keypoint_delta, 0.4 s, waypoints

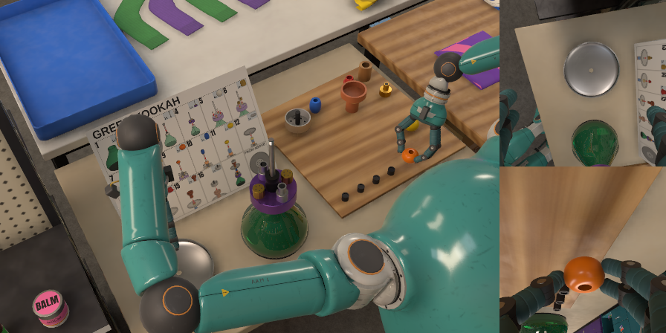R 355 1172 1022, -33 86 -40, 77 0 -63, 34, tips 0 -26 145, 12 26 146, -12 24 146. L -228 958 690, -1 100 0, -31 0 95, 126, tips 0 75 145, 12 -74 147, -12 -74 147. Base. Camera 1231, -4 76 65, 100 5 0

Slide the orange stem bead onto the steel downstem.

R411367478520500477504500503t500510497i500491498m500492498 L500500500 B500500500
